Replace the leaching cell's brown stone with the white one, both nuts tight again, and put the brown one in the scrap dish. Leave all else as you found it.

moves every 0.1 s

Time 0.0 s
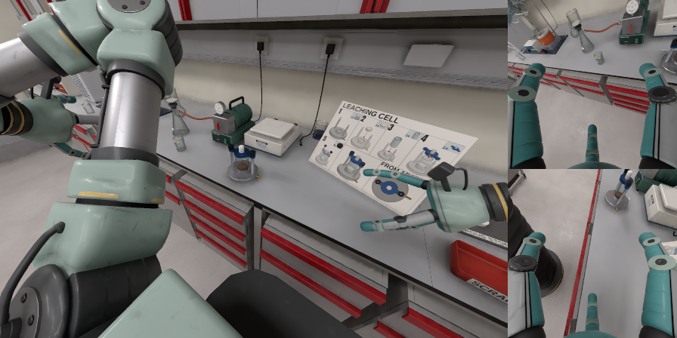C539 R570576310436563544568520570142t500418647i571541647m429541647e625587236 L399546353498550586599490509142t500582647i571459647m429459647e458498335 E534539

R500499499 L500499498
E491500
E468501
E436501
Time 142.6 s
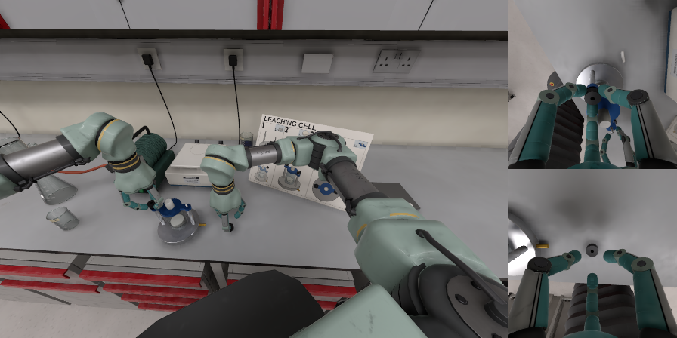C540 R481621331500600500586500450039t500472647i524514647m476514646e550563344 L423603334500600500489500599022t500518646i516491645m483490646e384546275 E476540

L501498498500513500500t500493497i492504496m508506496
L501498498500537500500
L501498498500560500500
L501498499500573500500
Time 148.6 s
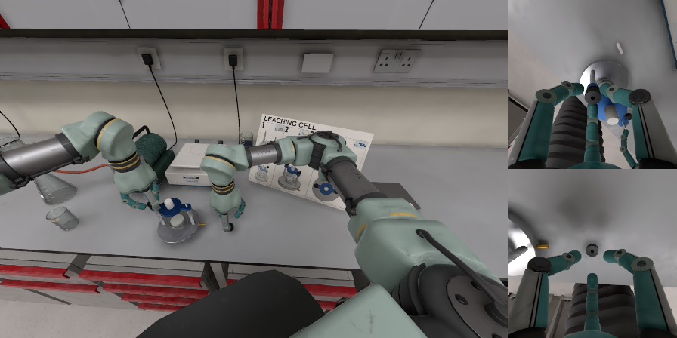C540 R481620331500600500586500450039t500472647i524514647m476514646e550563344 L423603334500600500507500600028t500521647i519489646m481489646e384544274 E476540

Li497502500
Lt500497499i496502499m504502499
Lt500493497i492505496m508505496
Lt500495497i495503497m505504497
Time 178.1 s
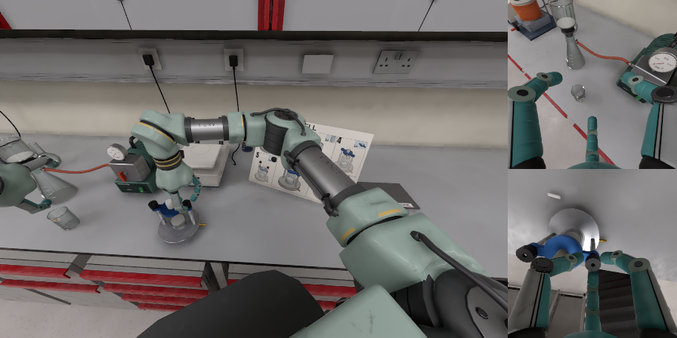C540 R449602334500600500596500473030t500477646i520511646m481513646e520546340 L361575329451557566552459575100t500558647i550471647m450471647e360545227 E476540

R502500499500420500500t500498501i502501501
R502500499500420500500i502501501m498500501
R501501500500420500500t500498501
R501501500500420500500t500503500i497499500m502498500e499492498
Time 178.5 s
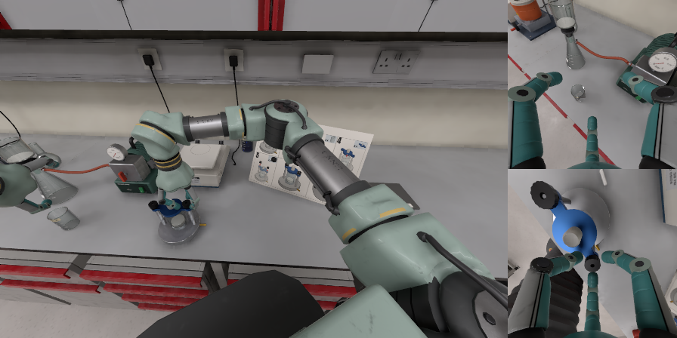C540 R449602334500600500581500558034t500475647i522512646m478513647e520541339 L361575329451557566552459575100t500558647i550471647m450471647e360545227 E476540

R501501500500420500500t500505500i496498500m504497500
R502501499500424501500t500505500i496498500m505497500
R502500499500445500500t500504500i496498500m504497500
R502499499500469500500t500503499i496498498m504497498
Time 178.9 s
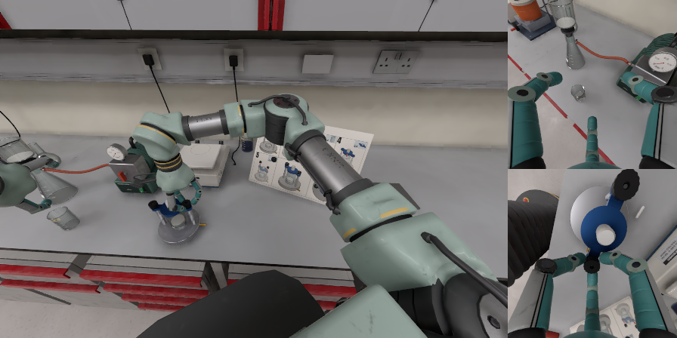C540 R449603334500600500512500599025t500480647i518510646m482510647e520538339 L361575329451557566552459575100t500558647i550471647m450471647e360545227 E476540

R501499499500488500500t500507497i491495496m510495495
Rt500509496i490494495m512494494
hold
hold
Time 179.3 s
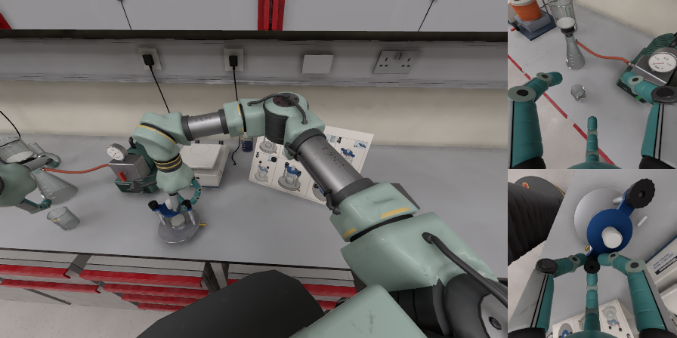C540 R449603334500600500501500600021t500481646i515509645m483509646e520537339 L361575329451557566552459575100t500558647i550471647m450471647e360545227 E476540

R502498499500525500500
R502498499500549500500
R502498500500570500500
R501498500500577501500e498515502
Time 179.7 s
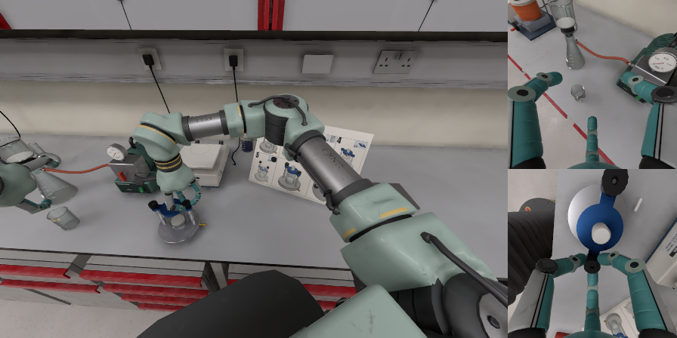C540 R449603334500600500541500591021t500482646i516508645m484510646e520539339 L361575329451557566552459575100t500558647i550471647m450471647e360545227 E476540

R501498499500579501500t500509496i489495495m511492494
R501498499500580500500t500510495i487495494m513491493
R501498499500580500500t500511495i486494493m514490492
R501498499500580500500e497519501
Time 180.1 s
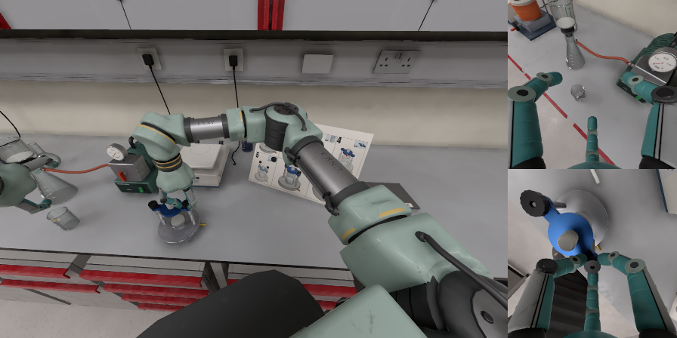C540 R449603334500600500596500526020t500482646i516508646m484510646e520543340 L361575329451557566552459575100t500558647i550471647m450471647e360545227 E476540

R501498499500580500500
R502498499500581500500i485493492
R501498499500581500500
R501498499500580500500
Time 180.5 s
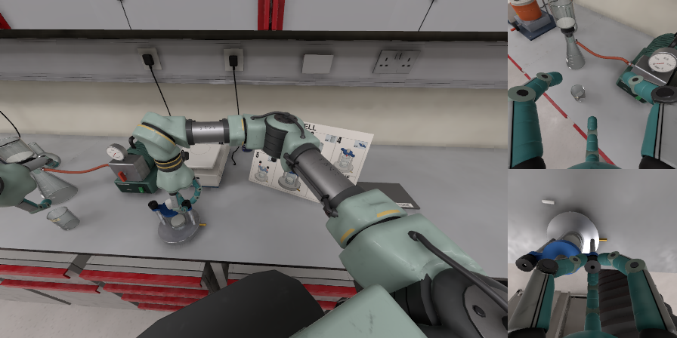C540 R449603334500600500581500441020t500483646i516508646m484510646e520549340 L361575329451557566552459575100t500558647i550471647m450471647e360545226 E476540

R501498499500580500500
R501498499500572500500t500508496i488495494m510492494e496519499 Le500501502
R501497499500531500500t500503499i496498498m504497498
R501496499501483500500t500499500i501500500m499500500
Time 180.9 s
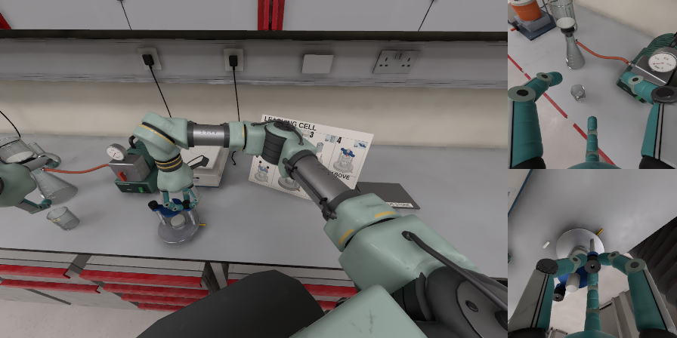C540 R449603334500600500517500401021t500482646i517509646m484510646e519555340 L361575329451557566552459575100t500558647i550471647m450471647e360545227 E476540

R501495499501444500500t500498500i502501500m498501500
R501495499501427500500t500497500i502502500m497502500
R502496499500422500500t500496500i503502500m496503500e499481499
R502497500500420500500t500495500i504503500m496502500e500483499
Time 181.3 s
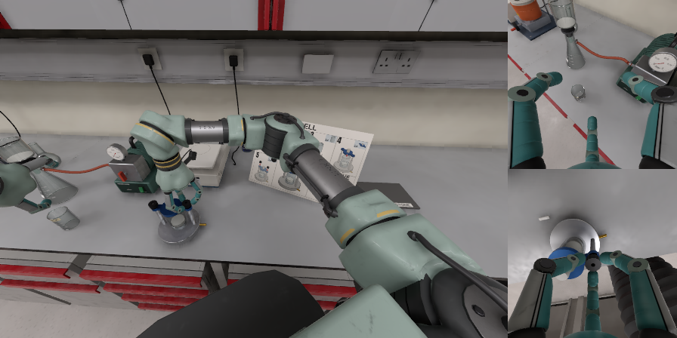C540 R449602334500600501575500434028t500479646i519511646m481512646e519548340 L361575329451557566552459575100t500558647i550471647m450471647e360545227 E476540

R502498500500420500500t500496500m497501500
R502499500500420500500m498500500
R502499499500420500500
R502500499500420500500e498488498
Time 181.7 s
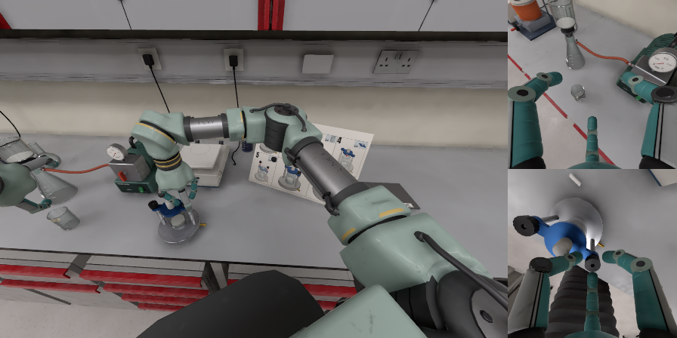C540 R449602334500600500598500517035t500475646i523513646m478513646e520543340 L361575329451557566552459575100t500558647i550471647m450471647e360545227 E476540

R501500499500420500500
R501502499500420500500t500503500i497499500m503498500
R501501500500420500500i497498500
R502501499500424500500t500504500m504498500
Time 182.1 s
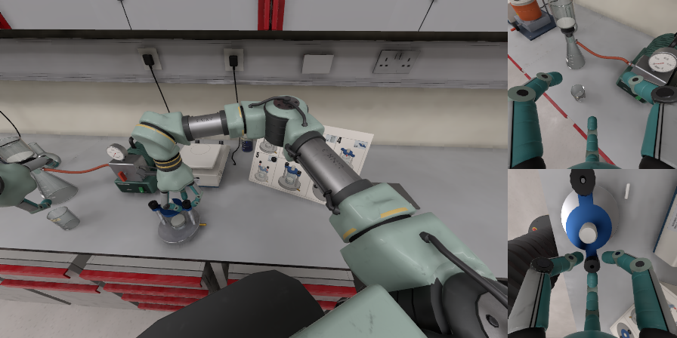C540 R449603334500600500548500588031t500477646i521512646m480512646e520539339 L361575329451557566552459575100t500558647i550471647m450471647e360545227 E476540

R502500499500445500500t500504500i497498500m504498500
R502499499500473500500i497498500
R502499499500512500500t500503500i497498500e499508501
R501499499500545500500t500501500m502499499
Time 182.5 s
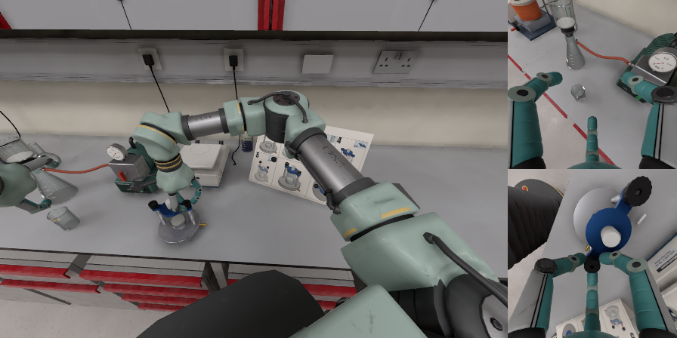C540 R449603334500600500508500600024t500480646i518510646m483510647e520537339 L361575329451557566552459575100t500558647i550471647m450471647e360545227 E476540

R501499499500567500500t500504498i495497497m507496496
R501499500500577500500i495498497m507495496
R501499499500579501500t500505497i493497496m507494496
R501499499500580501500t500506498i493497497m508493496
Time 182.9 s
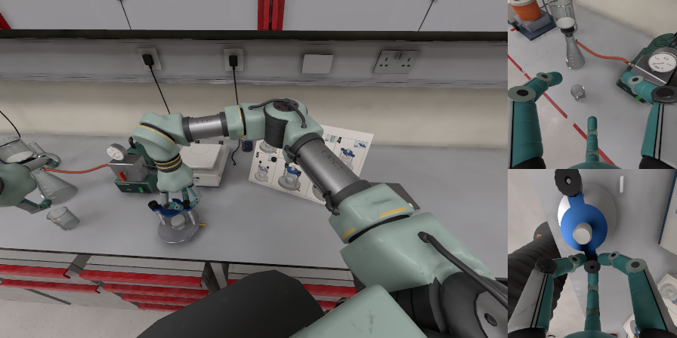C540 R449603334500600500576500565021t500481645i516509645m484511646e520541339 L361575329451557566552459575100t500558647i550471647m450471647e360545227 E476540

R501498499500580501500t500507497i492496496m510492495e499518502
R501498499500580500500t500508497i490495496m511490494
R501498499500580500500t500509496i488494494m512489493
R501498499500580500500i487494494m513489493
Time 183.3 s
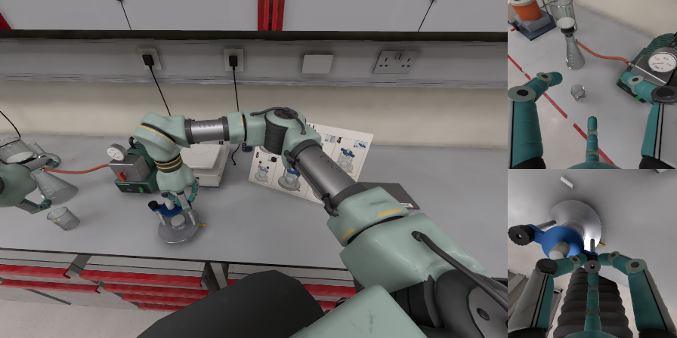C540 R449603334500600500598500482020t500482645i516508645m485510645e520546340 L361575329451557566552459575100t500558647i550471647m450471647e360545227 E476540

R501498499500580500500
R501498499500580500500e496520500 Le500501502
R501498500500580500500m512489492
R501498500500572500500t500507496i490496495m509492494
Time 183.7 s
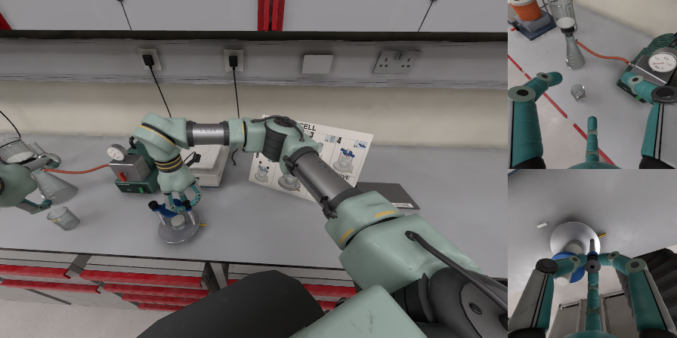C540 R449604334500600500548500412020t500482645i516508645m485510646e519552340 L361575329451557566552459575100t500558647i550471647m450471647e360545227 E476540

R501497500500531500500t500503499i497499499m503497499
R501496500501483500500t500499500i501500500m499500500
R501495499501445500500t500498500i502501500m498501500
R501495499501428500500t500497500i502501500m497501500e499483499
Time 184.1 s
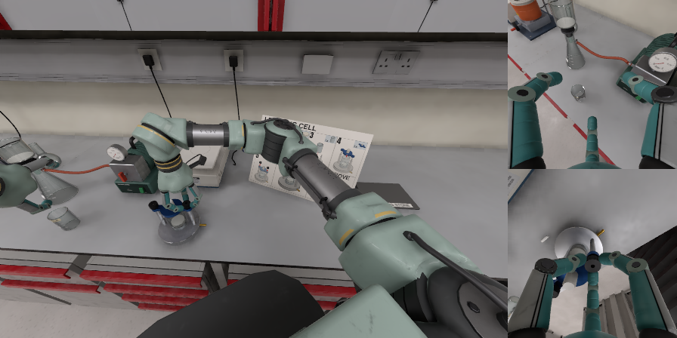C540 R449603334500600500541500409024t500481646i518510646m483511646e519552340 L361575329451557566552459575100t500558647i550471647m450471647e360545227 E476540

R502496499500422500500t500496500i502501500m497502500 Le500500501
R502497499500420500500i502501500m498502500
R502497500500420500500
R502499499500420500500t500498500i501501500m498501500
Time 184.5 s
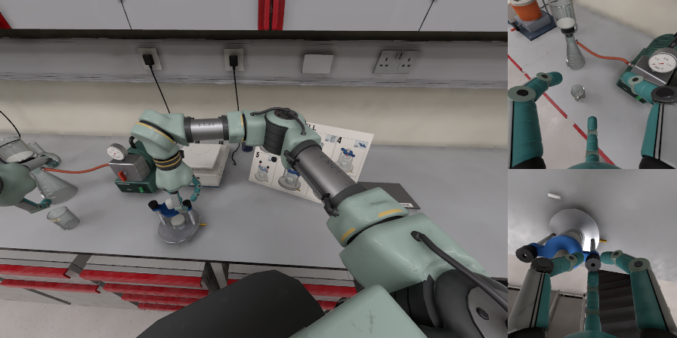C540 R449602334500600501596500473030t500477646i520511646m481513646e520545340 L361575329451557566552459575100t500558647i550471647m450471647e360545227 E476540

R502500499500420500500i502501500m497500500e498487498
R502500499500420500500t500498501i502501501
R501501499500420500500i502501501
R502502499500420500500t500502501i497499501m503498501
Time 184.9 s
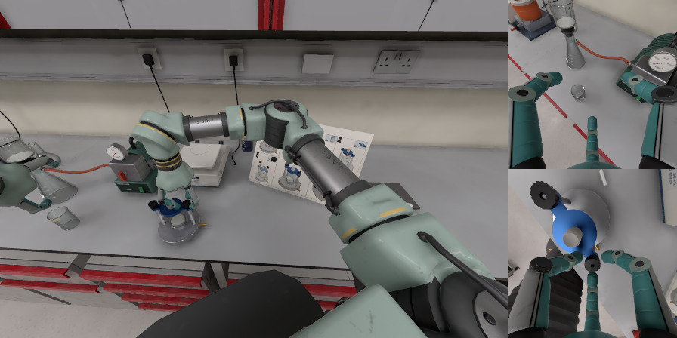C540 R449602334500600500581500558034t500475646i522512646m478513646e520541339 L361575329451557566552459575100t500558647i550471647m450471647e360545227 E476540

R502501500500420500500t500504500i496498500
R502501500500424500500t500505500i495498500m504498500e498493498
R501499500500445500500t500503500i498499500
R501500499500469500500t500504499i495497498m506497498
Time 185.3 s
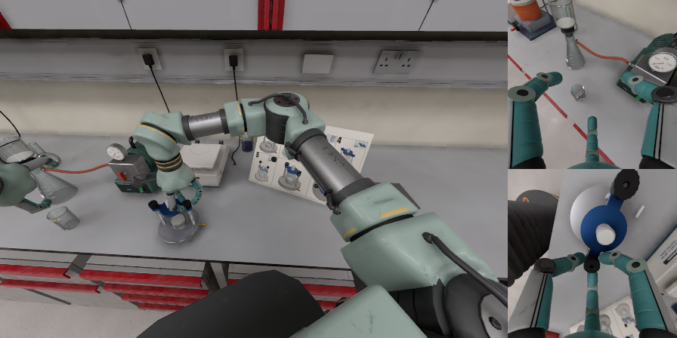C540 R449603334500600500512500599026t500479647i518510647m482511647e520537339 L361575329451557566552459575100t500558647i550471647m450471647e360545227 E476540

Rt500508497i489494495m511493495
R502499499t500511495i486492493m515491493
R502498499500499500500t500508496i490494495m511493494
Ri491495496
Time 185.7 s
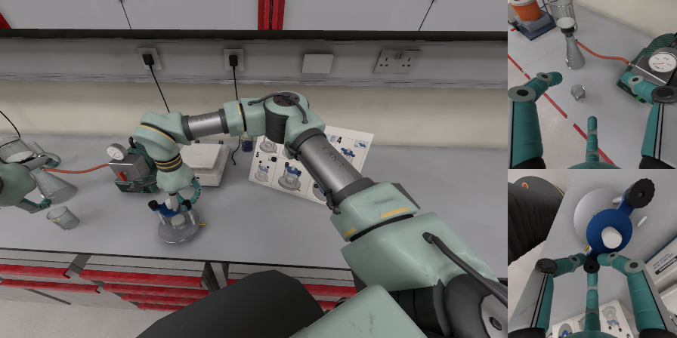C540 R449603334500600500501500600020t500481646i515508645m484509646e520537339 L361575329451557566552459575100t500558647i550471647m450471647e360544227 E476540

R502498499
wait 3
R503498499
hold
hold
Rt500508497i490494495
Rt500510496i488493494m512492494
Rt500511495i487492492m514491492
Ri486492492
R502498499500513500500
R502498499500537500500
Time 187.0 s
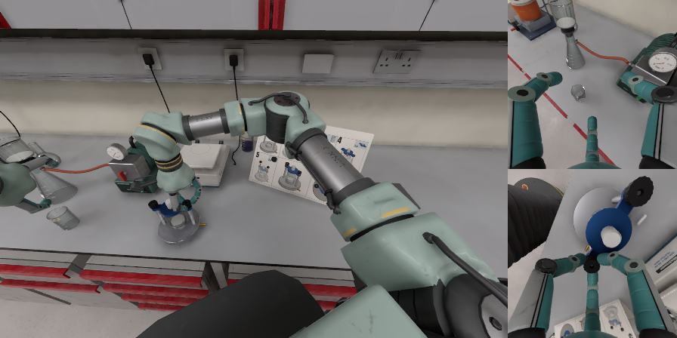C540 R450603334500600500507500600020t500481646i515508645m485510646e520537339 L361575329451557566552459575100t500558647i550471647m450471647e360544227 E476540

R502498499500560500500
R502498499500574500500
R502498498500579500500t500511495i485494492m513489492e499516502
R502498498500580501500
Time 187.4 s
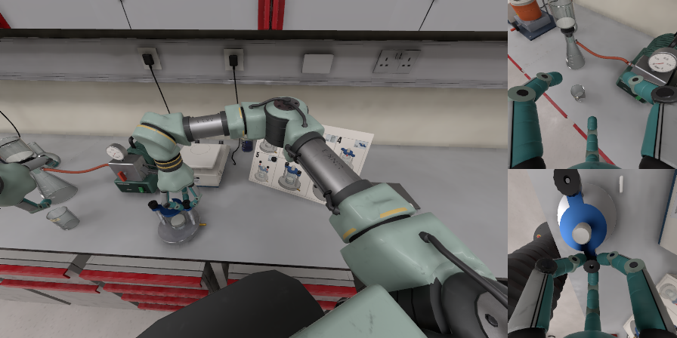C540 R450603334500600500576500565020t500481646i516507645m485510646e520540339 L361575329451557566552459575100t500558647i550471647m450471647e360544226 E476540

R502498498500580501500
R502498499500580500500
R501498499500580500500m512488492
R501498499500580500500e496517500
